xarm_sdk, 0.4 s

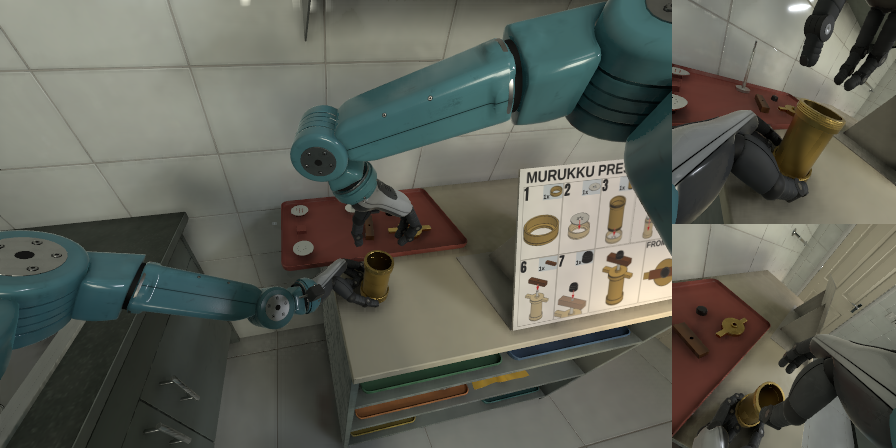R 489 -152 147, 6 0 -100, -3 -100 -1, 64, tips 15 8 124, 24 86 125, 7 86 126. L 479 -146 13, -23 -88 -42, -97 26 -1, 36, tips 15 -10 125, 14 -78 125, 6 -45 62. Base. Head -10 40. Camera 183 -15 455, 75 -13 -64, -17 -98 0
right.set_servo_cartesian([489.5, -152.0, 147.3, -179.7, -3.4, -1.9])
right.set_gripper_position(564)
right.move_thumb(14.9, 7.5, 124.2)
right.move_index(24.3, 86.2, 125.4)
right.move_middle(6.8, 86.3, 125.6)
left.set_servo_cartesian([478.8, -146.4, 13.3, -178.4, -65.0, -106.4])
left.set_gripper_position(323)
left.move_thumb(15.2, -10.1, 124.7)
left.move_index(14.1, -77.8, 125.3)
left.move_middle(6.4, -45.3, 62.2)
base.move(0.0, 0.0, 0.0)
head.move(-10.0, 40.0)

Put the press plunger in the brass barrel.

right.set_servo_cartesian([584.7, -161.3, 168.9, -179.6, -17.2, -0.3])
right.set_gripper_position(563)
right.move_thumb(14.9, 7.0, 124.5)
right.move_index(24.3, 86.0, 125.4)
right.move_middle(6.9, 86.1, 125.6)
left.set_servo_cartesian([479.7, -146.6, 12.3, -179.2, -65.1, -105.7])
left.set_gripper_position(186)
left.move_thumb(18.1, -42.3, 118.6)
left.move_index(18.6, -45.2, 116.3)
